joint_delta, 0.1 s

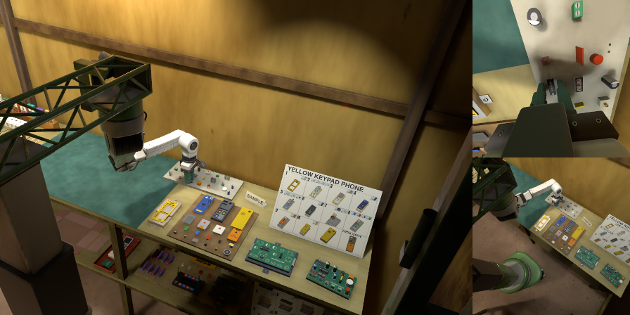R joints -55 43 79 80 -42 -90 -113, 803 35 875, 0 0 -100, 100 5 0, 24. Torso joints 592. Base. Camera -507 -770 2084, 76 32 -57, 43 -90 7

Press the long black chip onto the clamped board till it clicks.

R500500500499500501500476 B500500500
